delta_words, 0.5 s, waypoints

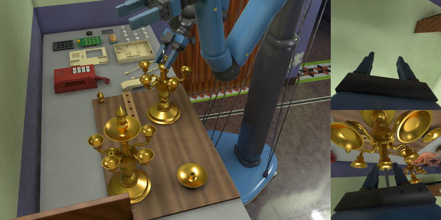R -7 676 1039, -46 76 -47, 71 0 -70, 43. L -88 337 717, -85 17 -50, 51 0 -86, 64. Base. Camera 955, 0 66 75, 100 0 0

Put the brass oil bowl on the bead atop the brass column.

R right 1 up 1 away 2 open 16 L right 1 down 3 tipaway 0 B500500500
